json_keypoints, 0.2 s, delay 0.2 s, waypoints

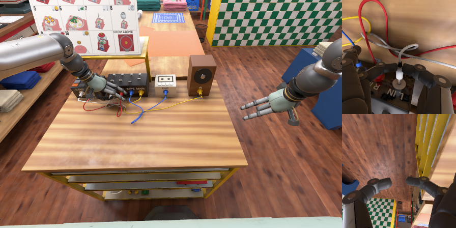R 502 -416 101, 31 -12 -94, 1 99 -12, 25, tips 0 -22 128, 23 102 129, 0 20 131, -23 102 129. L 662 298 36, 7 -32 -94, 3 95 -32, 6, tips 0 14 128, 23 -77 145, 0 -9 131, -23 -78 145. Base. Camera 131 -2 541, 64 -1 -77, -2 -100 0
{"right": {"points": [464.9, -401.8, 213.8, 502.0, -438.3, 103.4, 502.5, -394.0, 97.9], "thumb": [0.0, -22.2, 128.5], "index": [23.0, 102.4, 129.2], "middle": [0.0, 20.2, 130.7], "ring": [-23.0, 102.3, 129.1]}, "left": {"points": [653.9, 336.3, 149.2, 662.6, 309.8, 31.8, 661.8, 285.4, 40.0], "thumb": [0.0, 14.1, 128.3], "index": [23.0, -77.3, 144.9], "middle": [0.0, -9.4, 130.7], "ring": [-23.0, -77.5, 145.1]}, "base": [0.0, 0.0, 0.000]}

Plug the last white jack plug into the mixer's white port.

{"right": {"points": [465.4, -402.6, 213.1, 502.5, -439.1, 102.7, 503.0, -394.8, 97.2], "thumb": [0.0, -22.6, 128.9], "index": [23.0, 102.0, 129.3], "middle": [0.0, 20.5, 130.4]}, "left": {"points": [670.8, 335.6, 151.0, 683.3, 306.6, 34.8, 681.2, 287.7, 41.0], "thumb": [0.0, -4.8, 113.4], "index": [23.0, -77.4, 144.9], "middle": [0.0, 19.8, 108.2], "ring": [-23.0, -78.0, 145.1]}, "base": [0.0, -0.8, 0.000]}
